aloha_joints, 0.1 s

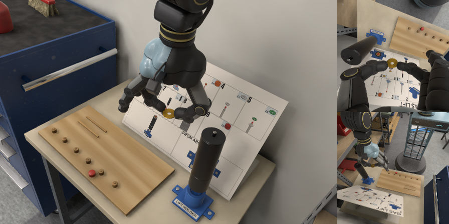R joints 45 43 36 94 -28 48 -110, 751 -239 1018, 8 3 -100, -35 94 0, 21, tips 0 -25 158, 30 95 176, 0 19 160, -30 95 176. Torso joints 561. Camera 414 -522 1393, 58 49 -65, 71 -69 11
[0.782, 0.753, 0.624, 1.639, -0.482, 0.841, -1.916, 0.14, 0.000, -0.025, 0.158, 0.030, 0.095, 0.176, 0.000, 0.019, 0.160, -0.030, 0.095, 0.176, 0.561]

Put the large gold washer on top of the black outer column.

[0.827, 0.769, 0.642, 1.550, -0.461, 0.907, -1.994, 0.04, 0.000, -0.018, 0.155, 0.030, 0.095, 0.176, 0.000, 0.009, 0.156, -0.030, 0.096, 0.176, 0.561]
